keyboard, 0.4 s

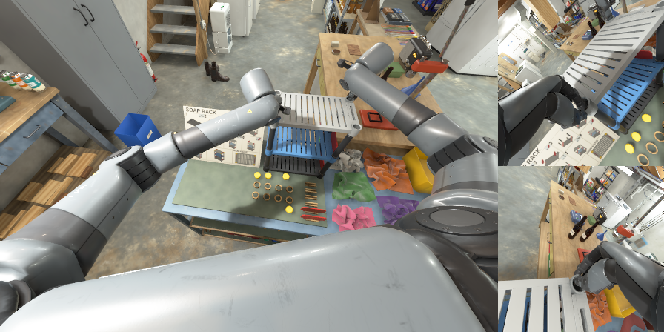R 426 460 612, 0 100 2, 68 -1 73, 0, tips 17 42 123, 24 54 125, 6 54 124, -14 43 57. L 82 460 480, 0 100 1, -46 1 -89, 0, tips 16 -42 122, 24 -53 124, 6 -45 63, -13 -42 57. Base. Head -10 59. Camera 857, 0 86 52, 100 0 0

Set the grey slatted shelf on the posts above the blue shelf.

R> a1 f16 s1 L> f17 thumb 1 0 -1
